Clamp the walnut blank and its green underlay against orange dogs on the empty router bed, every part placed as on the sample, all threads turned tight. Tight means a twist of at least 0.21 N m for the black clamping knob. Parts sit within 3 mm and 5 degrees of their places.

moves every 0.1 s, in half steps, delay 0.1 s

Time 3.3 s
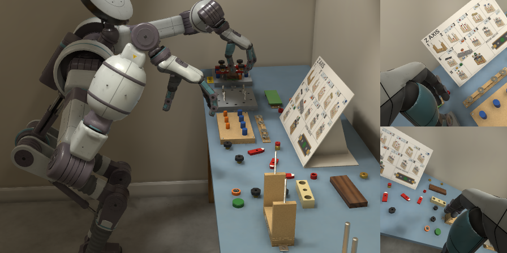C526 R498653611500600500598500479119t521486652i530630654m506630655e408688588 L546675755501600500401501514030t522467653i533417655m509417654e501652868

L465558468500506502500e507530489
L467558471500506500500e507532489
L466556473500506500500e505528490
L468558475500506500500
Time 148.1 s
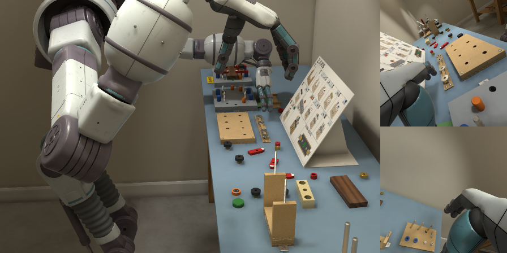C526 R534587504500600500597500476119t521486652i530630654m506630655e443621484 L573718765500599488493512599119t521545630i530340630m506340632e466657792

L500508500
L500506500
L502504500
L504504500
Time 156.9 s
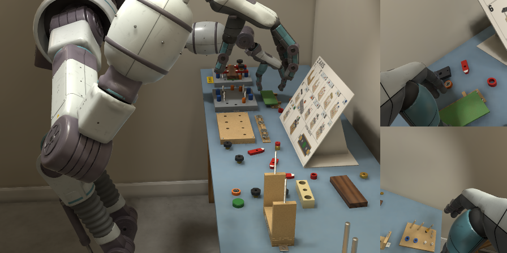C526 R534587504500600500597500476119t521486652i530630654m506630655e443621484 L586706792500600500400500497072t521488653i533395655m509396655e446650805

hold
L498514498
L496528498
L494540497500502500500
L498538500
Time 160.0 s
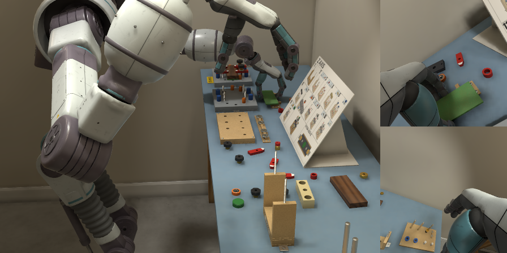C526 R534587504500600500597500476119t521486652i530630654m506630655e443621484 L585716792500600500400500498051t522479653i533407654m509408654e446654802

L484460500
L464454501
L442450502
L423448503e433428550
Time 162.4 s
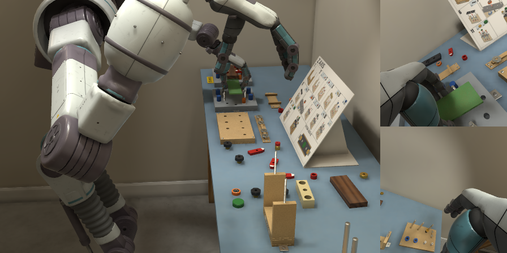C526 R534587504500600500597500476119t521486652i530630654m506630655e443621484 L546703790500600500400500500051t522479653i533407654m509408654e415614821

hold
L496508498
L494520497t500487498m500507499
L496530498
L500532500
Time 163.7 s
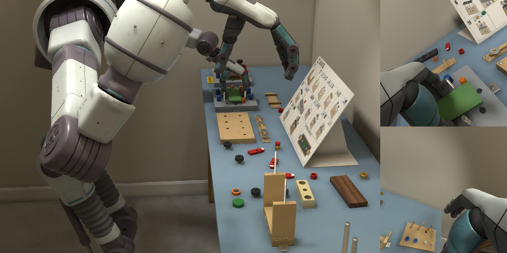C526 R534587504500600500597500476119t521486652i530630654m506630655e443621484 L546712791500600500400500500051t521479653i533407654m509407655e415621820

L500502500
hold
hold
hold
Lt500493499i500504499m500504499
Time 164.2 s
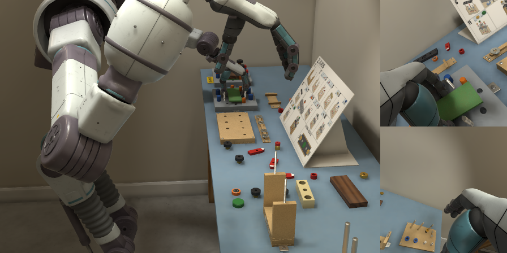C526 R534587504500600500597500476119t521486652i530630654m506630655e443621484 L546712791500600500400500500051t521479653i533407654m509407655e415621820

Lt500501500i500501500m500501500
Li500499500m500499500
hold
Lt500499500i500498500m500498500
Lt500501500i500498500
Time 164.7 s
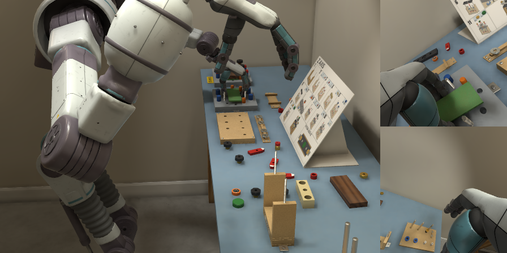C526 R534587504500600500597500476119t521486652i530630654m506630655e443621484 L546712791500600500400500500055t521481653i534406654m509406655e415621820

Lt500505500i500495500m500494500
Lt500508500i500492500m500490500
Li500492500
Lt500503500
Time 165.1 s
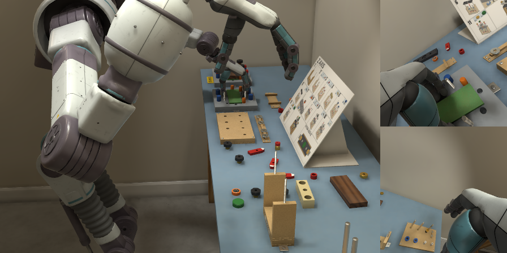C526 R534587504500600500597500476119t521486652i530630654m506630655e443621484 L546712791500600500400500500068t521487653i534399654m509398655e415621820

hold
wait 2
L500498500
L500488500
L500470500
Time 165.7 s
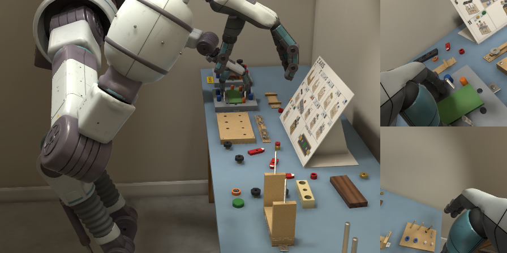C526 R534587504500600500597500476119t521486652i530630654m506630655e443621484 L546712791500600500400500500073t521489653i534396654m509396655e415620820

L495452489
L486438475
L478444456
L474462441500498500500
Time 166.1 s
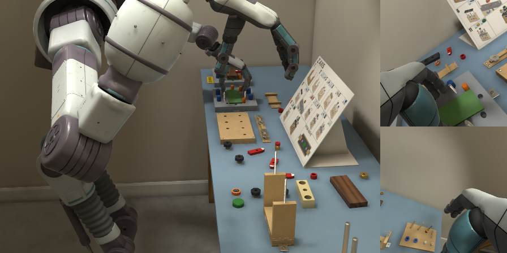C526 R534587504500600500597500476119t521486652i530630654m506630655e443621484 L544701787500600500400500500073t521489653i534396654m509396655e412615821

L469484427
L464496410500498500500e491528491
L464504396
L467506388500498502500
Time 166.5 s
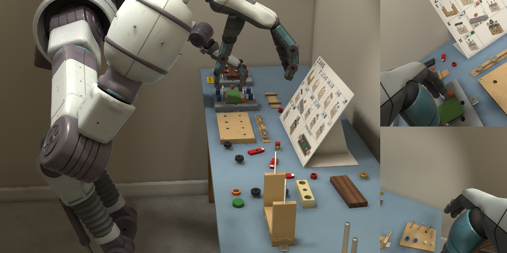C526 R534587504500600500597500476119t521486652i530630654m506630655e443621484 L538698771500600500400500498073t521489653i534396654m509396655e409621819

L473506387
L479506387500498500500
L485508386
L489506384498498500500
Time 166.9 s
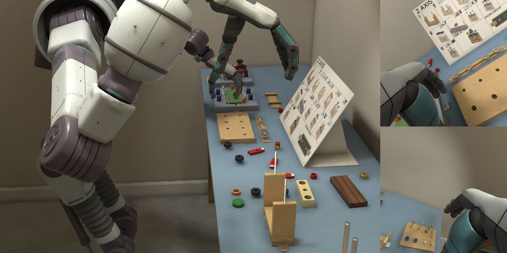C526 R534587504500600500597500476119t521486652i530630654m506630655e443621484 L532700748500600501400500496073t521489653i534396654m509396655e413637814

L497504383
L503504382500498500500
L509502382500498500500
L513500385
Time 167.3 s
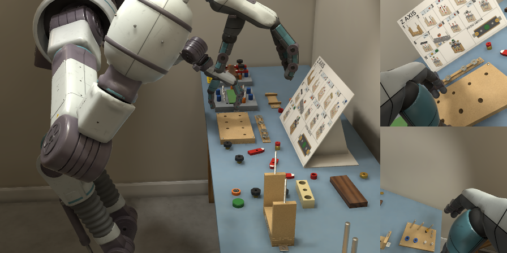C526 R534587504500600500597500476119t521486652i530630654m506630655e443621484 L532700724500600500400500495073t521489653i534396654m509396655e423662800

L521500387500498500500
L527498388
L533500389500498502500e584576402
L539500389e586564402
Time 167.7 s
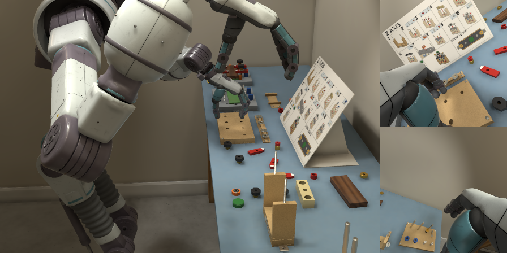C526 R534587504500600500597500476119t521486652i530630654m506630655e443621484 L537700701500600500400500493073t521489653i534396654m509396655e439681780

L543500392500498500500e582554399
L546500394e578546397
L550500396e576536399
L554502399498498500500e574526401
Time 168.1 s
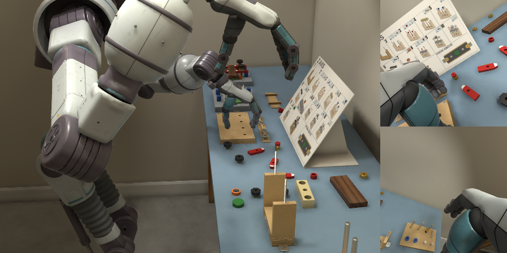C526 R534587504500600500597500476119t521486652i530630654m506630655e443621484 L546700679500600501400500492073t521489653i534396654m509396655e456690758

L560502403e571518404
L564504404500498498500e567510406
L565506406500498498500e565504408
L569502408e563496410
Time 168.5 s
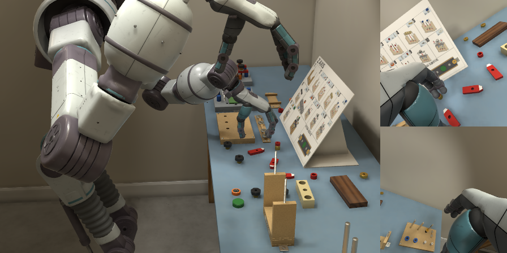C526 R534587504500600500597500476119t521486652i530630654m506630655e443621484 L559701659499600501400500490073t521489653i534396654m509396655e471693738

L571504410e561492413
L573506413500498498500e558486415
L577506415e556482417
L578506417498498498500e556478417
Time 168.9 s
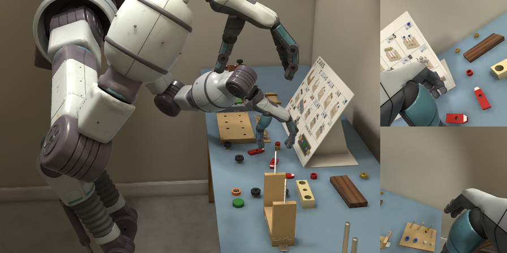C526 R534587504500600500597500476119t521486652i530630654m506630655e443621484 L574702640499600501401499489073t521489653i534396654m509396655e484690720

L580506419e554474421
L582508421e552468421
L584506424498498498500e552462421
L584508424e553454425
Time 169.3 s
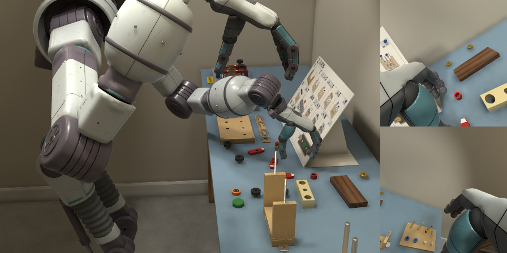C526 R534587504500600500597500476119t521486652i530630654m506630655e443621484 L590703623499600501401499488073t521489653i534396654m509396655e496683703

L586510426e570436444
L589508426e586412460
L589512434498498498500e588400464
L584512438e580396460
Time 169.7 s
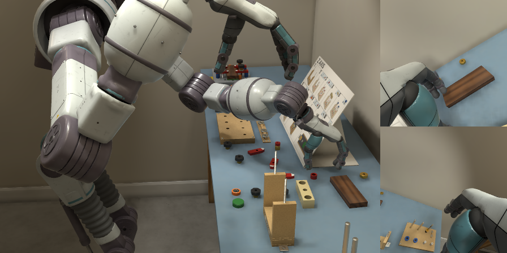C526 R534587504500600500597500476119t521486652i530630654m506630655e443621484 L608705607499600501401499487073t521489653i534396654m509396655e512666691

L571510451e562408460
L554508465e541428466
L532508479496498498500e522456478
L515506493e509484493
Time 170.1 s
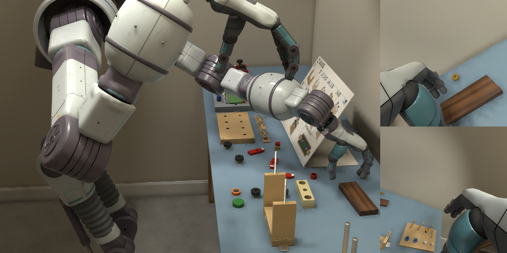C526 R534587504500600500597500476119t521486652i530630654m506630655e443621484 L621707597499600501401499487073t521489653i534396654m509396655e522650683

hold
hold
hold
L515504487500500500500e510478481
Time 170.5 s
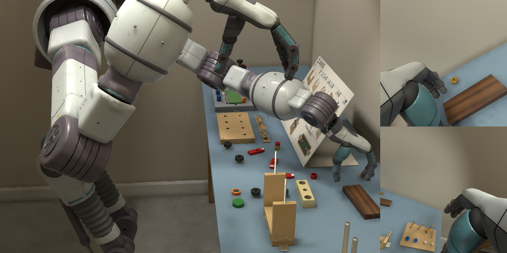C526 R534587504500600500597500476119t521486652i530630654m506630655e443621484 L622707597500600500401500486073t521489653i534396654m509396655e522650683

L526508476e516460461
L524514480e511464465
L509526493500498500500e504484484
L502536500e503494494
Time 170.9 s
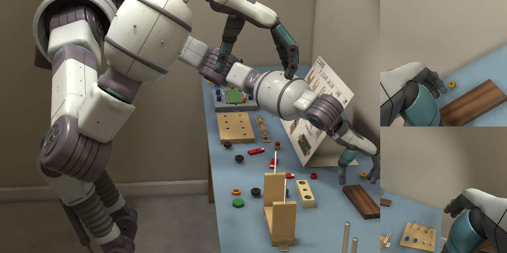C526 R534587504500600500597500476119t521486652i530630654m506630655e443621484 L626710594500600500401500486073t521489653i534396654m509396655e524644677

L500540502e504494496
L500534502e502492496
L500522500e502494498
L500510498e504492498
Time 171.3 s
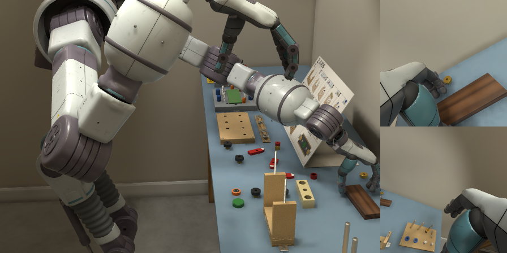C526 R534587504500600500597500476119t521486652i530630654m506630655e443621484 L626717594500600500401500485073t521489653i534396654m509396655e525642676

L500510500e504492500
hold
L500500500
hold
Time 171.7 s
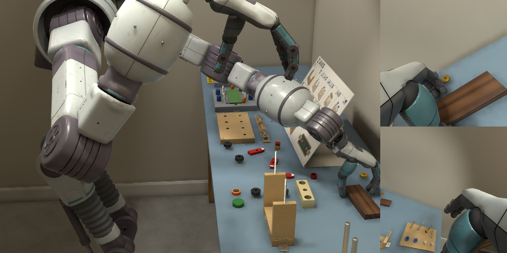C526 R534587504500600500597500476119t521486652i530630654m506630655e443621484 L627718594500600500401500485073t521489653i534396654m509396655e526641676

hold
Lt500496500i500502500m500502499
Lt500493500i500505500m500505499
Li500505500m500505500
Lt500495500i500505500m500505500
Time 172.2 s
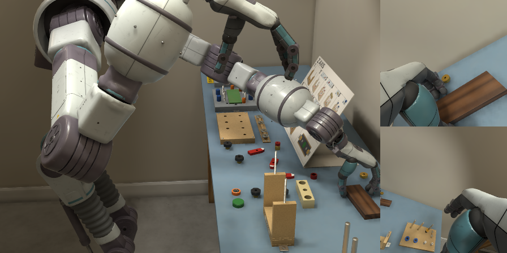C526 R534587504500600500597500476119t521486652i530630654m506630655e443621484 L626718594500600500401500485063t521483653i534400654m509400654e526641676

Lt500496500i500505500m500505500
Li500505500m500505500
Lt500497500i500505500m500505500
Lt500496500i500505500m500501500
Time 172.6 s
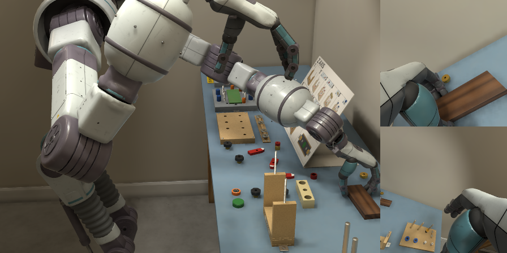C526 R534587504500600500597500476119t521486652i530630654m506630655e443621484 L626718594500600500401500485054t521480653i534406655m509405654e526641676

Lt500501500i500499500
Lt501492499i500503499m500504499
Lt501483497i499508499m500509498
Lt502476495i499511498m500511497
Lt501477496
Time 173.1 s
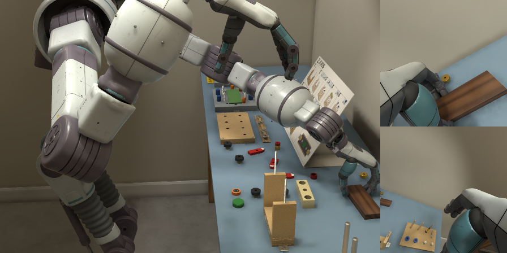C526 R534587504500600500597500476119t521486652i530630654m506630655e443621484 L626718594500600500401500485051t522478653i534407654m509406654e526641676

Lt501476496i499512498m499512497
hold
Lt502477496
hold
L500496500
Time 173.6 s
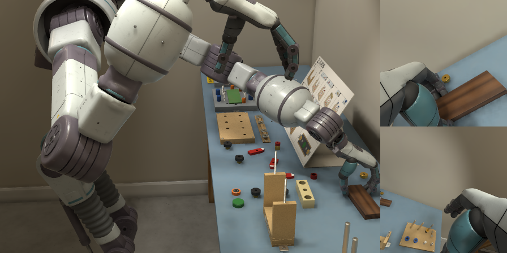C526 R534587504500600500597500476119t521486652i530630654m506630655e443621484 L626719594500600500401500485051t521478653i534408654m509407654e526641676

L498484502e511488515
L491468507e519476534
L476460522e522482564
L456460538e516496588
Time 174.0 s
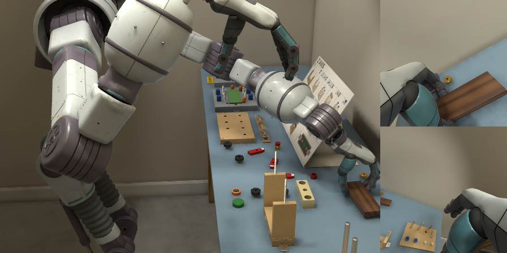C526 R534587504500600500597500476119t521486652i530630654m506630655e443621484 L624713595500600500401500485051t521478653i534408654m509407654e529638683

L435464554500502500500e511510612
L424458563e506508621
L419458569e501506619
L419458571e495502610
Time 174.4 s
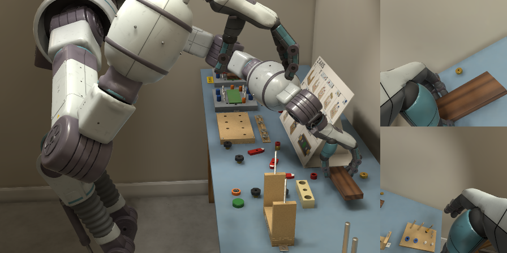C526 R534587504500600500597500476119t521486652i530630654m506630655e443621484 L609705607502600500401502486051t521478653i534408654m509407654e530640707

L421464569500502504500e492502602
L423474567e481516593
L423486571e473524588
L422494577e469520591
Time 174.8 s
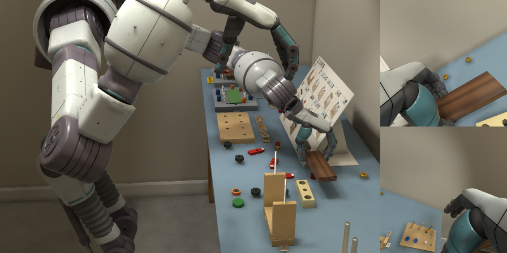C526 R534587504500600501597500476119t521486652i530630654m506630655e443621484 L593699621501600499401501487051t521478653i534408654m509407654e526643727

L420498583e469512595
L420500585502502502500e465508595
L421500587e461504597
L423500587e457500596
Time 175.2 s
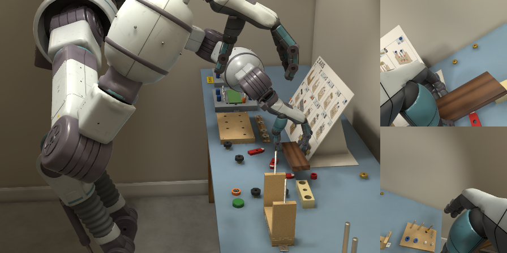C526 R534587504500600501597500476119t521486652i530630654m506630655e443621484 L577699638501600500401501488051t521478653i534408654m509407654e519644747

L425502589500502504500e453498596
L429498592e451494596
L430498596e444490597
L432500596e438486597
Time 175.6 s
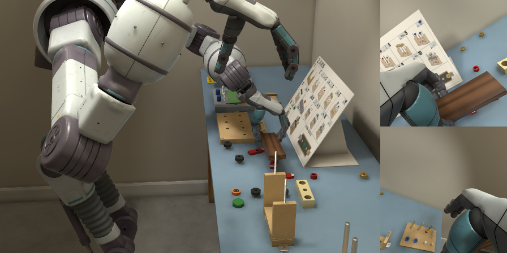C526 R534587504500600501597500476119t521486652i530630654m506630655e443621484 L561699656500600500401500489051t521478653i534408654m509407654e508644767

L438498599502502500500e434478596
L440500599e429474596
L442502601500502502500e422470597
L446500603e416462596
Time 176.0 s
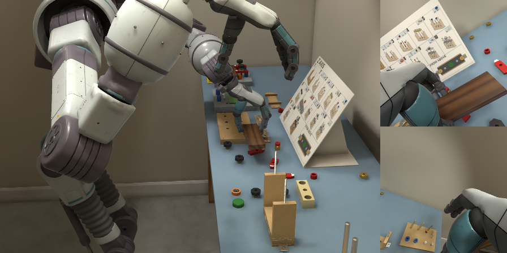C526 R534587504500600501597500476119t521486652i530630654m506630655e443621484 L549699676501600500400501490051t521478653i534408654m509407654e493639786

L452500606500502502500e411456592
L456498606e405448587
L461498609500502502500e402442583
L465498611e398436579
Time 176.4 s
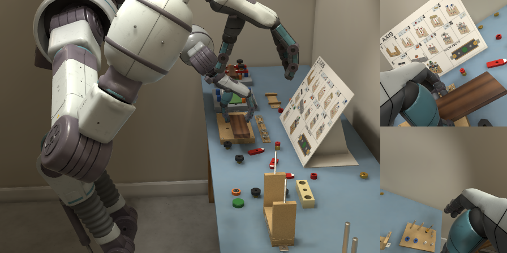C526 R534587504500600500597500476119t521486652i530630654m506630655e443621484 L539699698500600500400500492051t522478653i534408654m509407654e474628805

L471498612500502502500e395430570
L477496612500502500500e394426560
L483496615500502500500e395424552
L487498615e399426545
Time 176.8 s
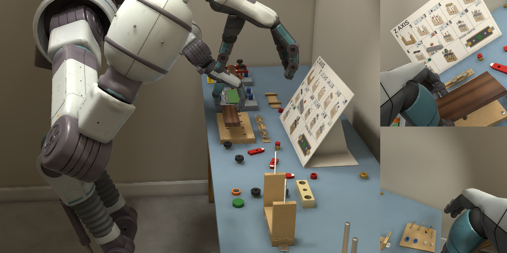C526 R534587504500600500597500476119t521486652i530630654m506630655e443621484 L534698722500600500400500493051t522478653i534408654m509407654e452614817

L495494616500502500500
L501494617500502500500
L507496615
L513498614500502500500t501477495i499512498
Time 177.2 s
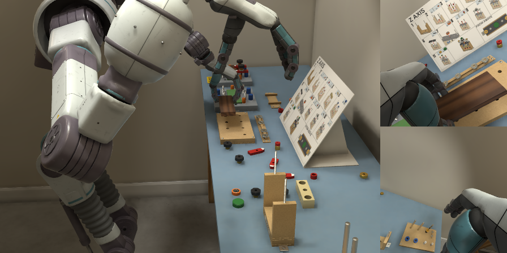C526 R534587504500600500597500476119t521486652i530630654m506630655e443621484 L533697745500600500400500495051t521478653i534408654m509407654e434600823

L519498612
L523498613500502500500
L529500611
L534502610500502500500
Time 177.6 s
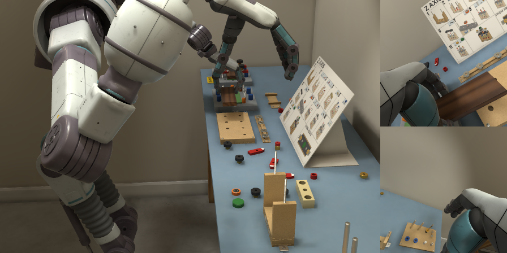C526 R534587504500600500597500476119t521486652i530630654m506630655e443621484 L538697769500600500400500496051t521478653i534408654m509407654e424593824

L536504602
L537504594
L531506571500500500500
L523506548
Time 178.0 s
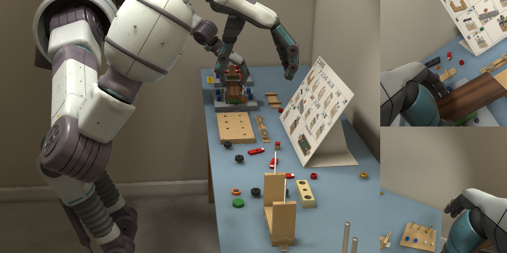C526 R534587504500600500597500476119t521486652i530630654m506630655e443621484 L545698788500600500400500497051t521478653i534408654m509407654e423592824

L514504523
hold
hold
hold
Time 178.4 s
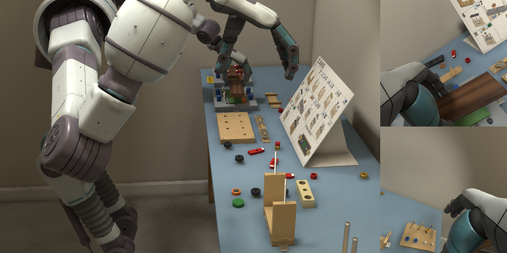C526 R534587504500600500597500476119t521486652i530630654m506630655e443621484 L547699791500600500400500497051t521478653i534408654m509407654e424592824

hold
L500484502
L504468504
L512464517500496500500
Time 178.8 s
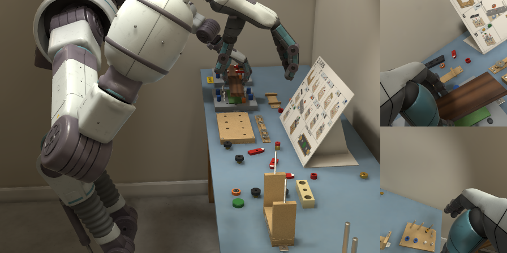C526 R534587504500600500597500476119t521486652i530630654m506630655e443621484 L547696791500600501400500497051t521478653i534408654m509407654e423591824

L525476531498492500500
L541490554498488500500
L556502570500484500500
L562510582500482500500
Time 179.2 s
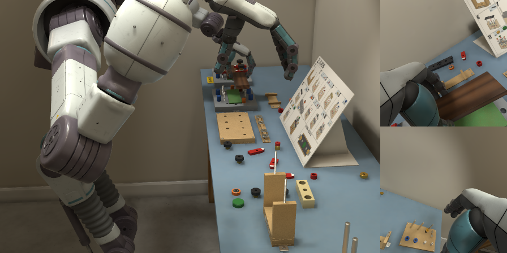C526 R534587504500600500597500476119t521486652i530630654m506630655e443621484 L554693801500600500401500489051t521478653i534408654m509407654e426593824

L566512585500480500500
L566516587502480500500
L566520585502480500500e555528491
L566522585502480498500
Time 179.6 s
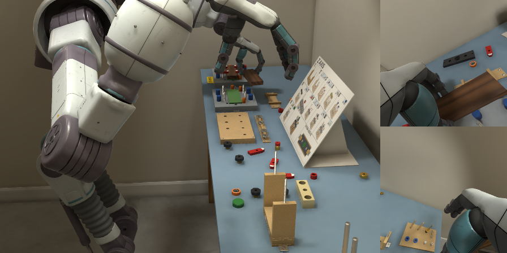C526 R534587504500600500597500476119t521486652i530630654m506630655e443621484 L568697819499600499403499475051t521478653i534408654m509407654e436600823

L568522587502480498500
L564530585502480498500
L564534583502480498500
L562538582502482498500
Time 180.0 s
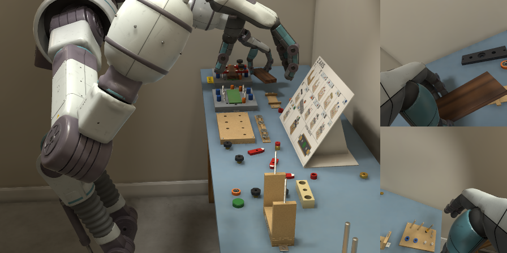C526 R534587504500600500597500476119t521486652i530630654m506630655e443621484 L581702836499600499407499462051t521478653i534408654m509407654e450607819

L563538580502482498500
L559540576502482498500
L554540567502484498500
L539536550504488500500
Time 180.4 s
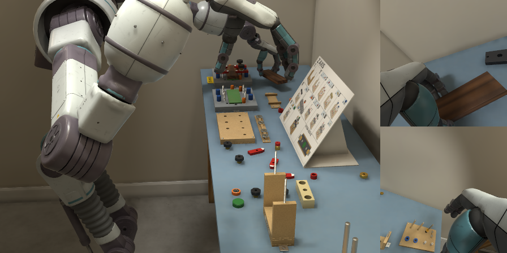C526 R534587504500600500597500476119t521486652i530630654m506630655e443621484 L593710852500600498413499451051t521478653i534408654m509407654e466617812

L525526535504492500500
L512514517
L503504506502498498500
hold
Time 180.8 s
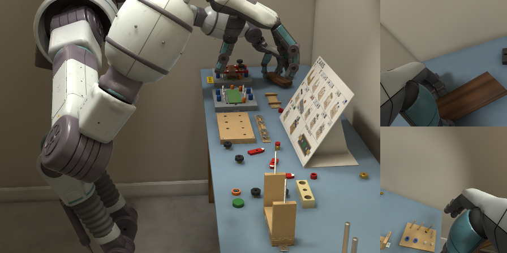C526 R534587504500600500597500476119t521486652i530630654m506630655e443621484 L596714857499600500415499448051t521478653i534408654m509407654e473620808

hold
hold
L500504500
L500508500
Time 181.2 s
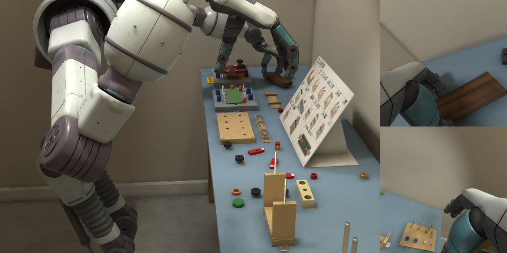C526 R534587504500600500597500476119t521486652i530630654m506630655e443621484 L596714857500600500415500448051t521478653i534408654m509407654e473620808

L500508500
L500508500
L500508502
L500510500e506498497
